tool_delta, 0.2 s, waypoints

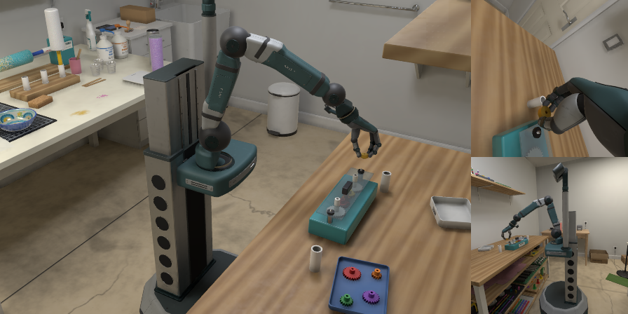R 436 783 1455, 4 97 -22, 99 -1 13, 20, tips 15 30 124, 24 66 125, 6 65 125. Base. Camera 925, 0 48 88, 100 0 0

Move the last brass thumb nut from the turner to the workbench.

R542518527499508503485t501512497i499495499m500495498 B500500500
